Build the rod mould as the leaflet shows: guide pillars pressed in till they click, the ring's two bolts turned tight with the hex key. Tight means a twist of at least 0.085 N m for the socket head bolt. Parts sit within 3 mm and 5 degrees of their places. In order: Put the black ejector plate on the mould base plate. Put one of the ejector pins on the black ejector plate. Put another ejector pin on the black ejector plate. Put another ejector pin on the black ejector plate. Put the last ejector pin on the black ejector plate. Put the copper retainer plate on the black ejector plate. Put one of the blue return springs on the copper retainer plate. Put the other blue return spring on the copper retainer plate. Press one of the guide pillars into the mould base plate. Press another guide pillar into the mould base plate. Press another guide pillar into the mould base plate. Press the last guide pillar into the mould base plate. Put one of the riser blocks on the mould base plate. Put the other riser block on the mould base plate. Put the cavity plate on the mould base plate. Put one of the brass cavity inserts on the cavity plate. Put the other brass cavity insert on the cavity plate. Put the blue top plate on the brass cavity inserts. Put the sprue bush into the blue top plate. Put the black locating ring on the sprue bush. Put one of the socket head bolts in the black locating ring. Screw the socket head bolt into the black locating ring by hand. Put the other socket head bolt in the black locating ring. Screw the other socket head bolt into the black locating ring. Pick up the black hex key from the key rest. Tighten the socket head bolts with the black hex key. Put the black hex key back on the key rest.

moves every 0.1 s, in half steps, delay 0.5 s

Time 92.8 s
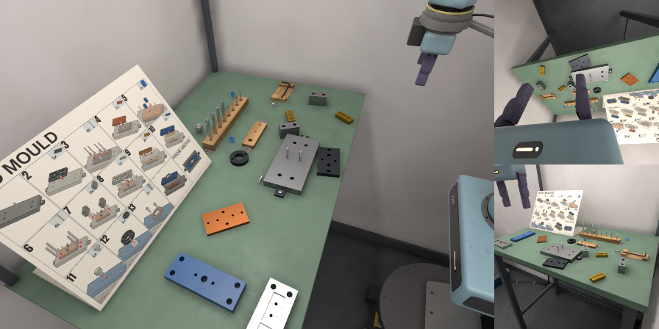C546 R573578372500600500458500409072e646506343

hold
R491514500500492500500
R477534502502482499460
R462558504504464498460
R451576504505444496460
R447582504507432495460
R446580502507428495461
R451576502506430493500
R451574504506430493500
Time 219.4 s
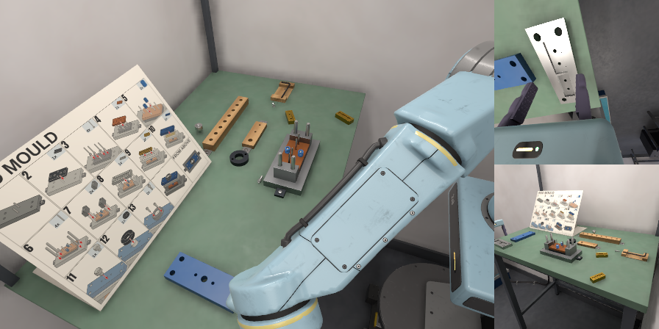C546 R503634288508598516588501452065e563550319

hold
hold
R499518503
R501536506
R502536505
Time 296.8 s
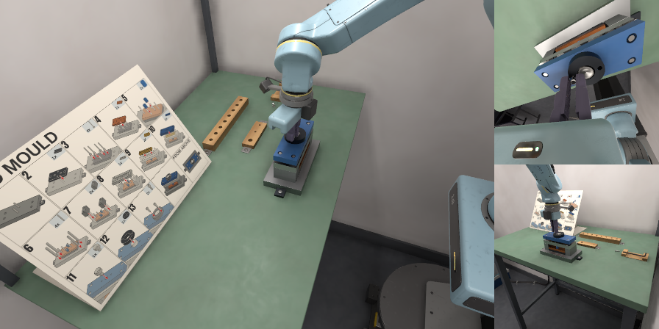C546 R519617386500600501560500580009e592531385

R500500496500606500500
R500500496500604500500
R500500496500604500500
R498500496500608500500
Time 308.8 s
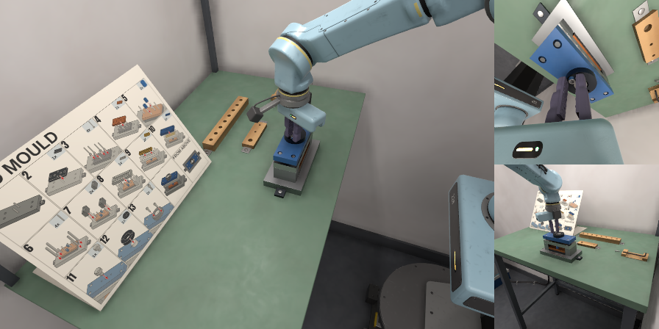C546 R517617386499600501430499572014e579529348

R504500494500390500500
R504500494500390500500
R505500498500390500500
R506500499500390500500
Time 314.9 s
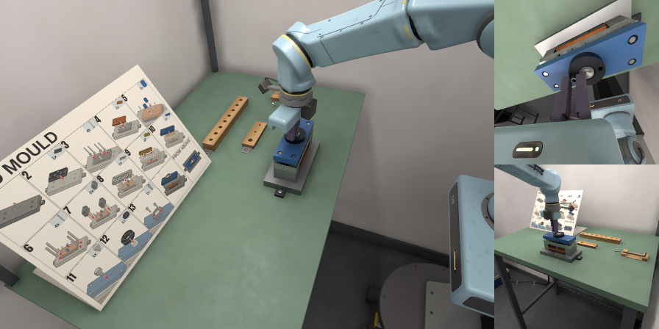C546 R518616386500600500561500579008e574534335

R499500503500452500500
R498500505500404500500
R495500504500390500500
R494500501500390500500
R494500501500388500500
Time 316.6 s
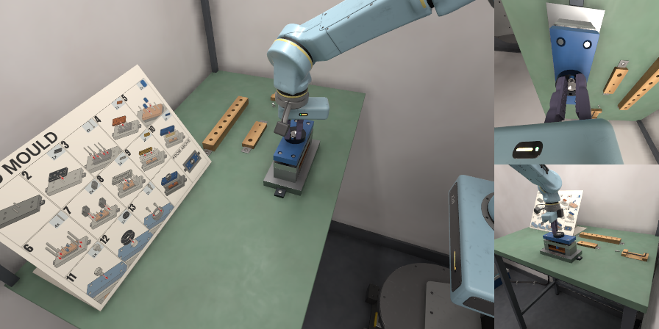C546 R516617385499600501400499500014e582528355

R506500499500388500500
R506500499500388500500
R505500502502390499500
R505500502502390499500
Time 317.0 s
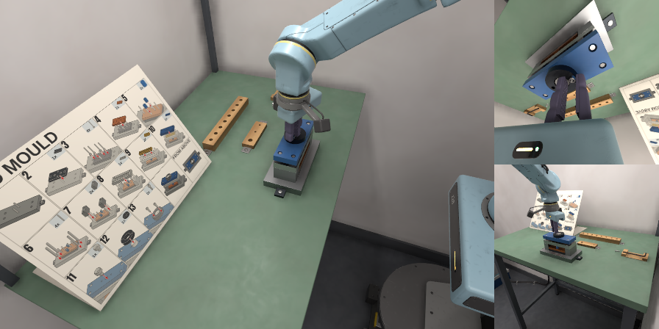C546 R517617384499600501435500424014e585527361

R505500502500394500500
R504500505500396500500
R502500505500394500500
R502500505500392500500
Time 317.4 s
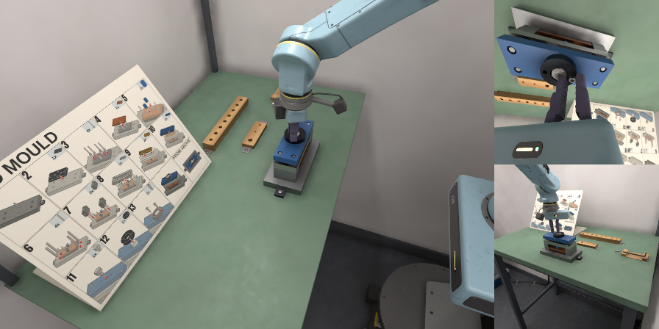C546 R518617384499600500514500401014e587526367

R502500505500394500500
R501500506500396500500
R497500508500394500500
R496500506500416500500
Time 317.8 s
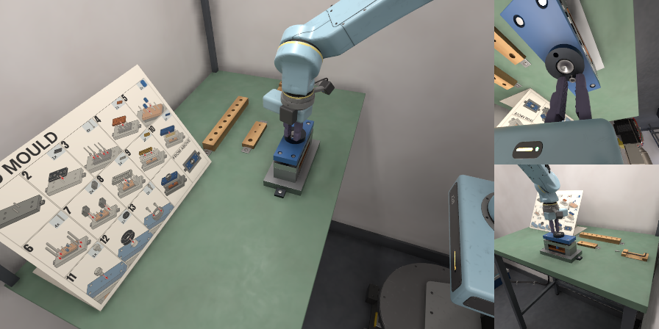C546 R519617384500600501582501443014e590527373

R498500501500446500494
R497500499500474500500
R497500499499492498500
hold
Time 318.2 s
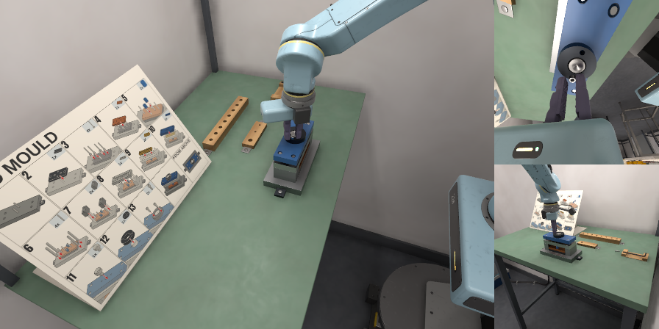C546 R519617385500600501598500522014e592528380

hold
hold
R499500498501544502500
R501500497501590502500
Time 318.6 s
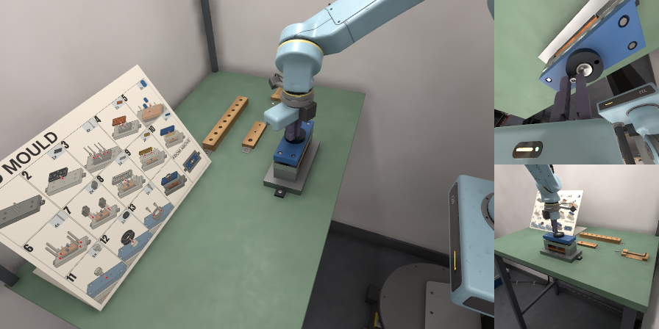C546 R519617386499600501578500563009e592530384

R500500496500604500500
R500500496498604501500
R498500496500606500500
R498500495500608500500
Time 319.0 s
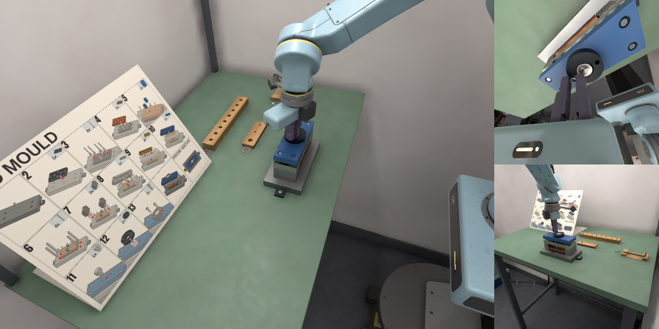C546 R519617386500600501580499559009e592530384

R498500495500608500500
R496500495500610500500
R497500497500610500500
R495500498500608500500
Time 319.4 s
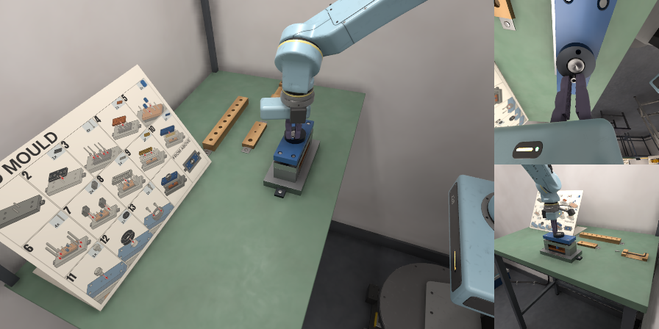C546 R519617385500600500599500484008e591528378

R495500498500610500500
R493500499500612500500
R494500501500610500500e489502479
R495500502500608500500
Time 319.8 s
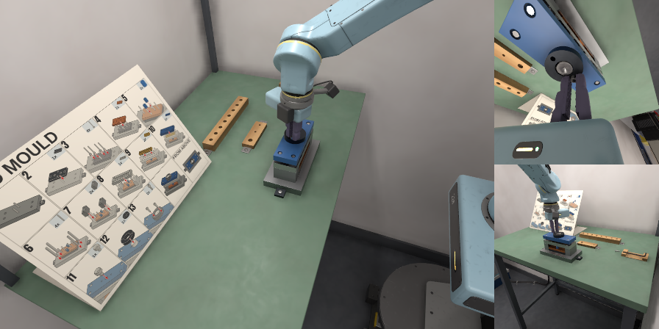C546 R519617384500600500554500416008e589527371

R495500502500610500500
R495500504500610500500
R495500504500608500500
R497500503500610500500
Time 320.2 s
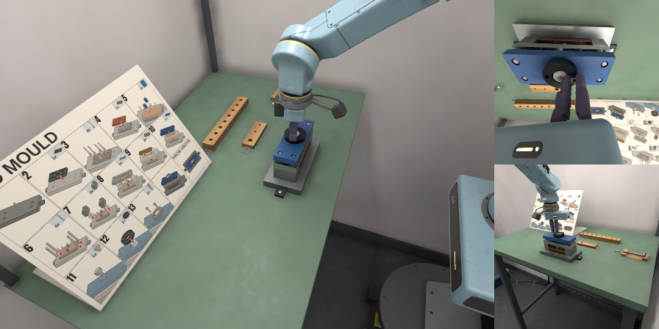C546 R518617384499600500473500404008e587526365

R498500505500608500500
R500500504498608501500
R500500504498610501500
R500500504500610500500
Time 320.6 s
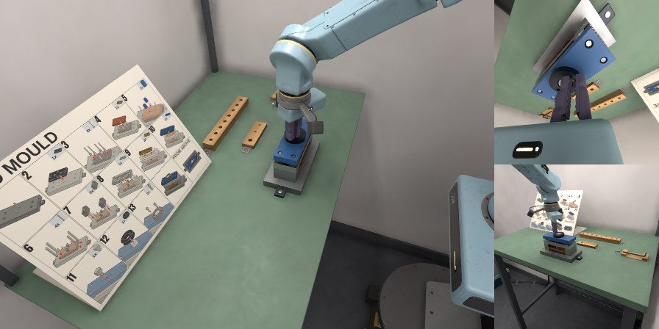C546 R517617385499600501410500456008e584527359

R502500504500610500500
R502500504500610500500
R503500503500608500500
R503500501500610500500
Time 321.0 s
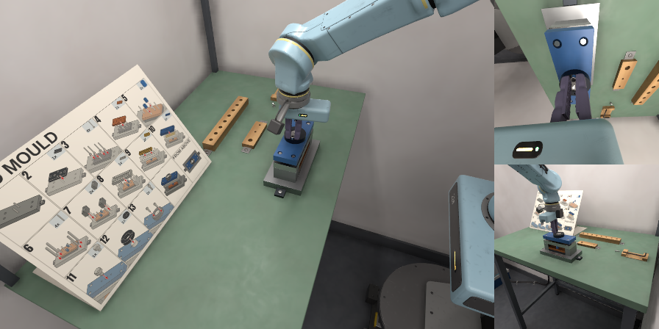C546 R517617386499600500407499537008e581528353

R503500501500610500500
R503500501501608502500
R503500501501582502500
R502500499500548500505
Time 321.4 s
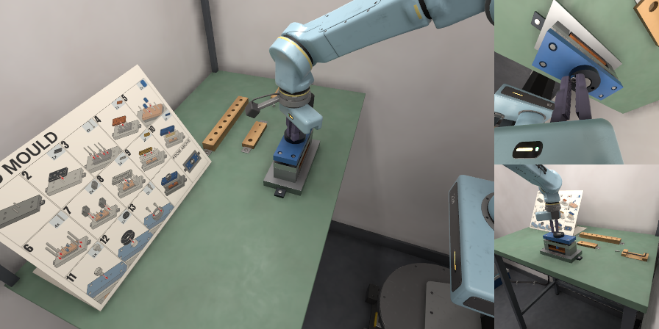C546 R518616386500600500466500594008e578529346

R500500500500520500500
R500500500
hold
hold
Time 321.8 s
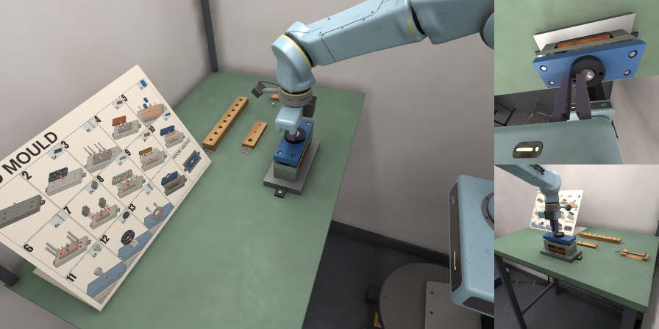C546 R518616386499600500545500589008e575532338

hold
R500482509500494500500
R497466523500484500500
R495478557500460500500
R488502586500438500500
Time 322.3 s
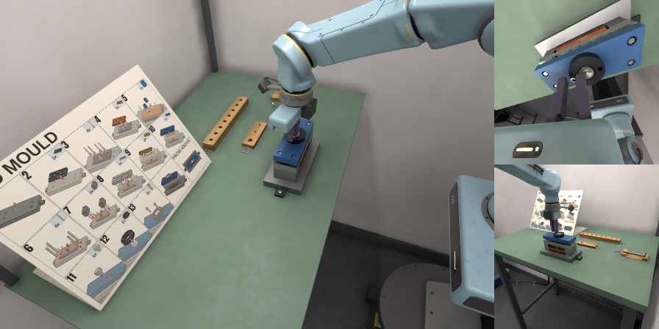C546 R518616386499600500557500582013e574533335

R486518598500426500500
R489522590500422500500
R491524583500420500500
R490524581500422500500
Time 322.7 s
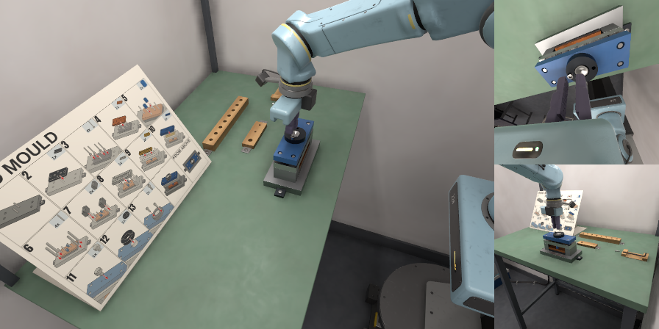C546 R518612390499600500549500587014e575532337

R489522579501422502500
R490522577501422502500
R492524576502422499500
R490524577502422499500
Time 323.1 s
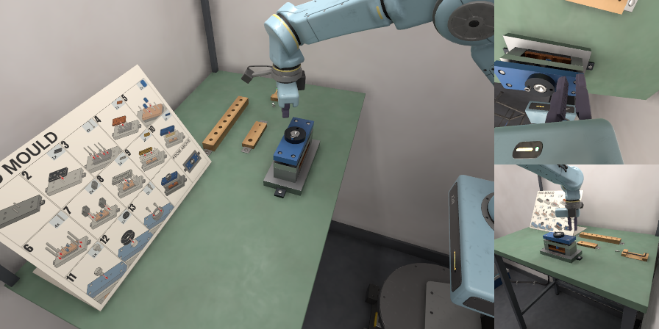C546 R516615410500600500494500600013e572537355

R489524579500422500500
R490526581500422500500
R490534585500422500500
R490538585501428502500
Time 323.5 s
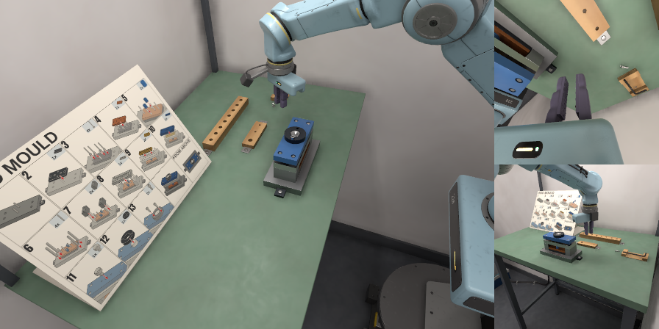C546 R513620428500600500439499579013e570544372

R492544567501442502500
R497544538500462500500
R498530514500480500500
R500514504
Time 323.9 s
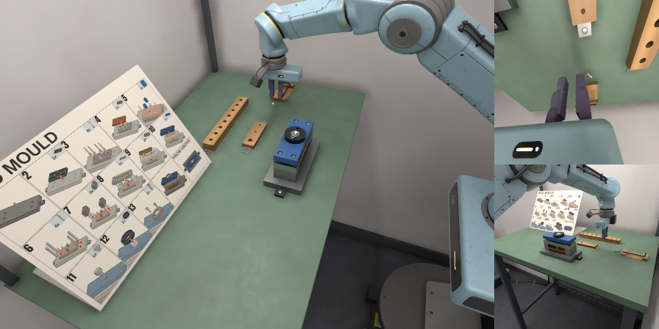C546 R511626445500600501405500530013e569555389

R501504497
hold
hold
hold
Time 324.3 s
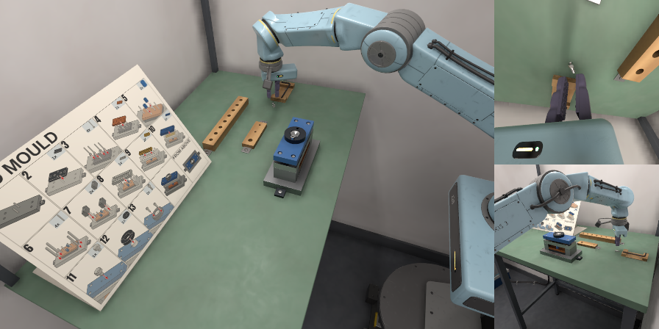C546 R510635458500600500400500492013e568572402

hold
R502518495
R506534489
R504534489
R503526492
R502516495
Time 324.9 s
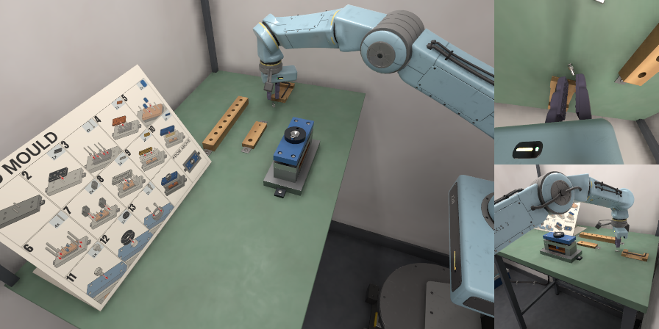C546 R510636458500600501400500491013e568572402

R503504497
hold
hold
R501500502500500500487
